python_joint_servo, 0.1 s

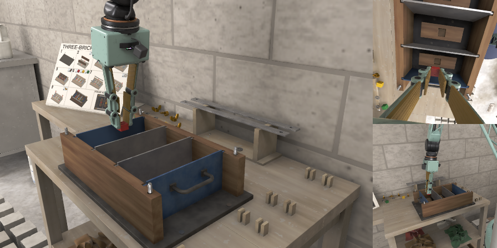R joints -5 30 123 19 27 83, 655 101 151, 2 15 -99, -99 11 -1, 24. Torso joints 159. Base. Camera 164 -611 448, 68 65 -35, 69 -73 -2
arm.servo_j([-0.080, 0.516, 2.140, 0.336, 0.471, 1.457])
arm.gripper.move(0.024)
torso.move(0.159)
base.move(0.000, 0.000, 0.000)

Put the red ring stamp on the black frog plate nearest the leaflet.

arm.servo_j([-0.079, 0.578, 2.167, 0.357, 0.396, 1.421])
arm.gripper.move(0.016)
